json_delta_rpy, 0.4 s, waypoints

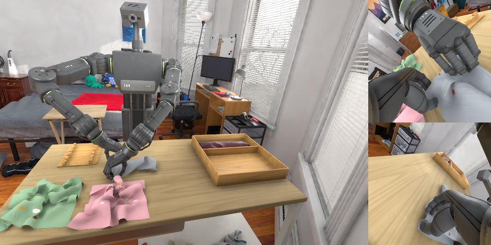R 476 -115 14, 0 0 -100, 0 100 0, 24, tips 12 20 104, 18 56 105, 3 58 105, -11 57 102, -23 60 92. L 579 -98 13, 0 0 -100, 0 100 0, 21, tips 13 -25 103, 17 -58 105, 4 -59 104, -11 -58 102, -23 -61 92. Base. Camera 1227 -29 499, -89 26 -37, 25 96 8

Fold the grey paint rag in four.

{"right": {"position": {"x": 0.3, "y": -0.9, "z": -2.2}, "rotation": {"roll": 0.3, "pitch": -0.1, "yaw": -0.1}, "grip": 0.00, "thumb": {"thumb_x": 4.0, "thumb_y": 34.9, "thumb_z": -15.4}, "index": {"index_x": -1.0, "index_y": -20.5, "index_z": -7.2}, "middle": {"middle_x": 1.0, "middle_y": -11.0, "middle_z": -2.9}, "ring": {"ring_x": 0.0, "ring_y": -6.8, "ring_z": 0.0}, "little": {"little_x": -0.1, "little_y": -8.4, "little_z": 0.0}}, "left": {"position": {"x": 0.6, "y": 1.1, "z": -2.5}, "rotation": {"roll": -0.2, "pitch": -0.1, "yaw": 0.1}, "grip": 0.00, "thumb": {"thumb_x": 2.7, "thumb_y": -29.3, "thumb_z": -11.4}, "index": {"index_x": -0.9, "index_y": 20.5, "index_z": -5.4}, "middle": {"middle_x": 0.0, "middle_y": 12.2, "middle_z": -3.0}, "ring": {"ring_x": 0.0, "ring_y": 7.4, "ring_z": 0.1}, "little": {"little_x": -0.1, "little_y": 9.1, "little_z": 0.1}}, "base": {"forward": 0.0, "left": -0.2, "turn_left": 0.0}}
